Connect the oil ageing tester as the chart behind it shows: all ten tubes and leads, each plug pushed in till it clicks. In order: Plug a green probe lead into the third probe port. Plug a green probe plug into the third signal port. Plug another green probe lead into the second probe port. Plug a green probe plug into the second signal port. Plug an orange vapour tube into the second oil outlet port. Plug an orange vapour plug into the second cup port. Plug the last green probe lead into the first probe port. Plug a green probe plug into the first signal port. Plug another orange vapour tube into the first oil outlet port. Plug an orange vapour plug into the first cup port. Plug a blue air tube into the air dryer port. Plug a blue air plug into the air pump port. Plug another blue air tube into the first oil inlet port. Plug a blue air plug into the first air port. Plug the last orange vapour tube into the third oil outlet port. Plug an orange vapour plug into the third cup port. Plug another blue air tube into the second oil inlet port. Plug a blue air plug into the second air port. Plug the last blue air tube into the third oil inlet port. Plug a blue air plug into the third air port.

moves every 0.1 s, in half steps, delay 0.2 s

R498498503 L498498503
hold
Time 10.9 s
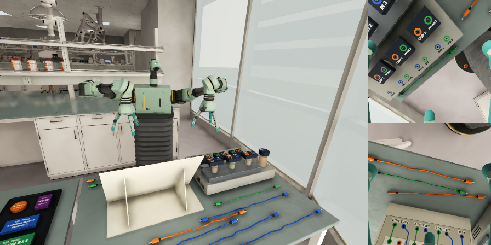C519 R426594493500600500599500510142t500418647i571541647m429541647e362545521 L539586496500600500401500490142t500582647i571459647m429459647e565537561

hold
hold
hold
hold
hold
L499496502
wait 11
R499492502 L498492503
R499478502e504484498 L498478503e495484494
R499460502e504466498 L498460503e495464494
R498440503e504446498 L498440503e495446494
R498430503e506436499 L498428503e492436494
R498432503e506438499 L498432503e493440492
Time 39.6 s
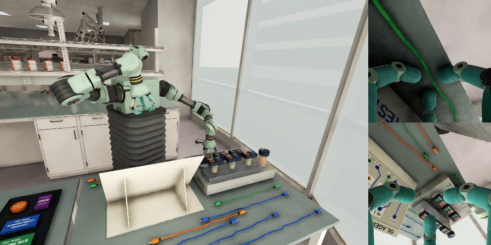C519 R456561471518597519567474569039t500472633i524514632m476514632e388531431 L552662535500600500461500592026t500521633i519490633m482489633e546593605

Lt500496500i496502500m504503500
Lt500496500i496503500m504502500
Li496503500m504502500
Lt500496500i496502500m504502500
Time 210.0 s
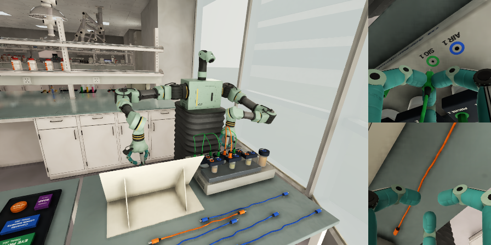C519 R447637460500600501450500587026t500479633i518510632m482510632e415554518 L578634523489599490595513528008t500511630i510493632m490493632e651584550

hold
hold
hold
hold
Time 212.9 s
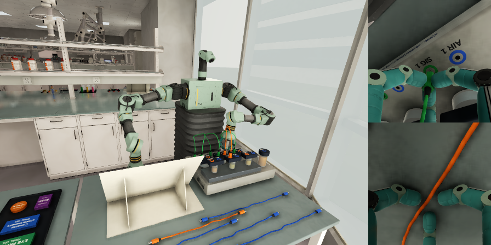C519 R444663459500600500451500587026t500479632i518510632m482510632e421562512 L578640524489599495595512528008t500511630i511493631m490493631e650587552

Rt500505500 L500514503
R502502504i496498500m504498500 L500522503
Rt500504500i496498500m504497500 L500526503
Ri496498500m504498500 L500524503
Rt500503500m504498500
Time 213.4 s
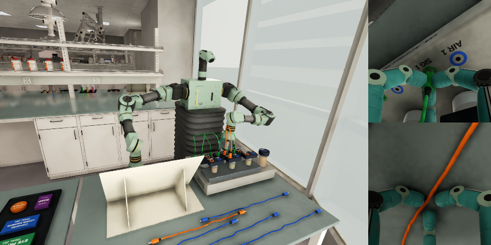C519 R444663459500600500451500587016t500484632i514508632m486508632e421562512 L578642524489599495595512528008t500511630i511493631m490493631e650588552

Rt500504501i496498501m504498501 L500510503
Ri496498501 L500502503t500487491i481512483m520512483
Rt500504501m503498501 L500500503
R500502503t500504500i496497500m504497500 Li480512482m520512482
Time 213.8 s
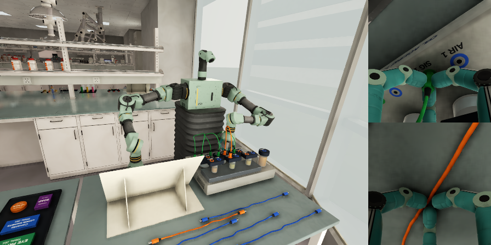C519 R444663459500600500451500587005t500489632i509505632m491505632e421563512 L578643524489599495595512528008t500511630i511493631m490493631e650589552

Rt500505500i496497500m504497500 L500500503
Rt500501500i500499500m505497500
Rt500504497i494496496m506496496
Rt500511492i486491488m514491488
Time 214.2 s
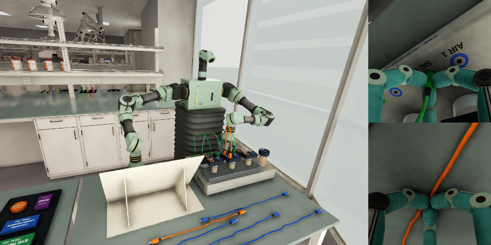C519 R444662459500600500451500587003t500491634i508505634m492505634e421562512 L578643524489599495595512528008t500511630i511494631m490494631e650589552

Rt500517486i479488479m521488479
Rt500518485i477487477m522487477
Ri478488478
R499502504m522487478 Lt500486490i480512482
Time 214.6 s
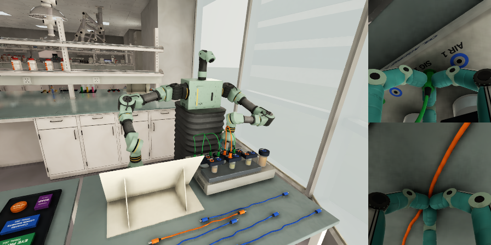C519 R444662459500600500451500587001t500491633i508504633m493505633e421562512 L578643524489599495595512529008t500511630i511494631m490494631e650589552

R499494504 L500498503t500491494i485509488m515509488
R499484504 Lt500500499i497502497m503502497
R500462503 Lt500507502i505497501m495497501
R502438501 L502496504t500508502i507496501m493496501
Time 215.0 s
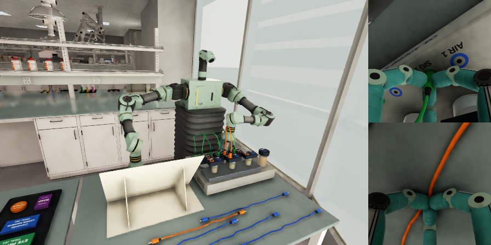C519 R444662459500600500451500587001t500491633i508504633m493505633e420562512 L578643524489599496595512529008t500512631i511494631m489494631e650589552

R503410502 L502490504t500508502i507495502m493496502
R502390504500502500500 L504482505t500503501i503498501m496498501
R502380504500510500500 L509468505499496502500m499499500
R500378503502520501500 L517458508500490500500t500499500
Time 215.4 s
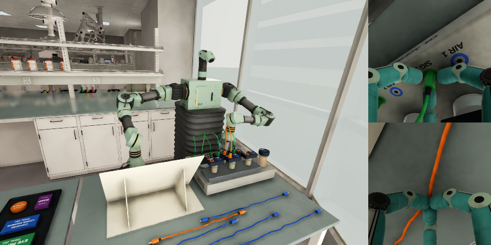C519 R444651459500600500451500587001t500492633i507504633m493505633e417558515 L578642524489599495595512528024t500520633i518490632m483490633e650588552

R500384503502532501500 L534448511500478500500m501500500
R500388503502542501500 L548442517500468500500
R502394504500548500500 L552436517500458500500
R502394504500550500500 L545426517500456500500
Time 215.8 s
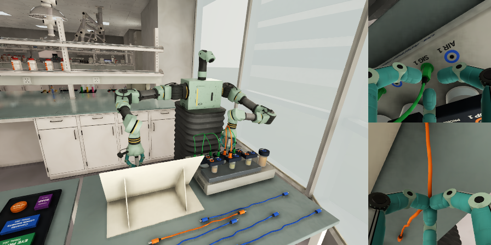C519 R444632459500600500464500593001t500492633i507504633m493505633e414553520 L582635525489599494592512537023t500520633i517490633m483490633e654585554

R502396504500550500500 L529410512500462500500
R502396501500550500500 L515392507500470500500
R502398501500548500500 L506376502
R502400501500546500500 L500372503
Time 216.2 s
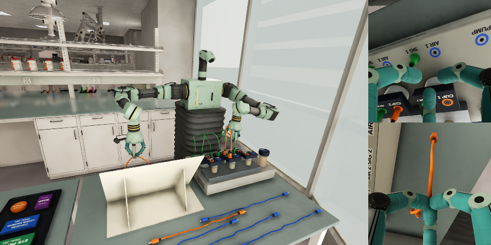C519 R444616459500600500491500600000t500492633i507504633m494505633e412551522 L588622527490599492582513556023t500519633i517490633m483490633e658578555

R500404503500538500500 L500390503
R502414504502530501500e510476490 L501418506
R502432504502518501500e509476492 L502452504
R503452502
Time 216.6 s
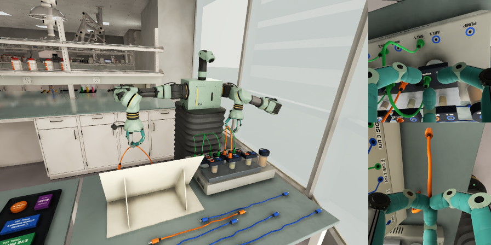C519 R444599459500600500516500599000t500492633i507504633m494505632e412548522 L588602527491599491580513559023t500519633i517490633m483490633e658566551

R502472501
hold
R500494503500500500500
hold
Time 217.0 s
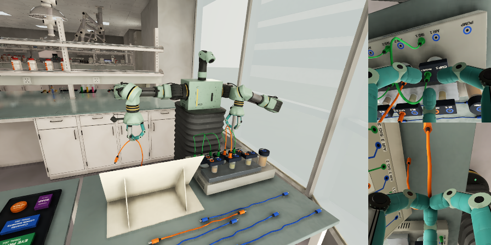C519 R444595459500600500518500598000t500492633i507504633m494505632e413546521 L588601527491599492580512559023t500519633i517490633m483490633e658565550

hold
hold
hold
hold
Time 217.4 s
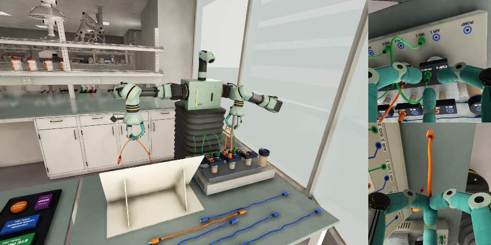C519 R444595459500600500518500598000t500492633i507504633m494505632e413546521 L588601527491599492580512559023t500519633i517490633m483490633e658565550

hold
hold
hold
hold
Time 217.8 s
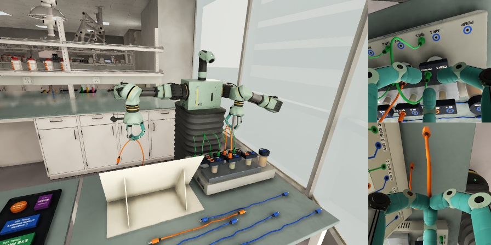C519 R444595459500600500518500598000t500492633i507504633m494505632e413546521 L588601527491599492580512559023t500519633i517490633m483490633e658565550

hold
hold
hold
hold
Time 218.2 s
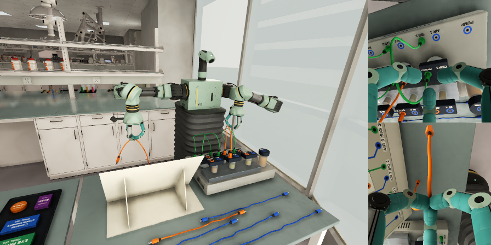C519 R444595459500600500518500598000t500492633i507504633m494505632e413546521 L588601527491599492580512559023t500519633i517490633m483490633e658565550

hold
hold
R500482503500502500500 L502482504t500504500i503498500m496498500
R502468504 L502464504499502502500t500509500i507496500m492496500
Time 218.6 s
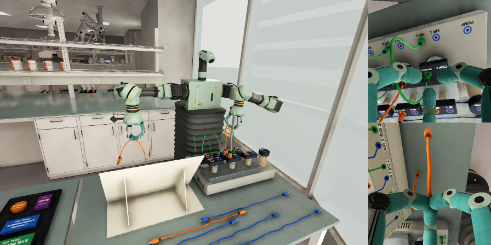C519 R444595459500600500518500598000t500492633i507504633m494505632e413546521 L588601527491599492580512559023t500519633i517490633m483490633e658565550

R505456504501506498500 L502428504496504505500t500508500
R510450507502508497500 L503400502495506509500
R520430513502512497500 L507384500493510512500t500501500
R531408519504514495500 L514388498492514517500
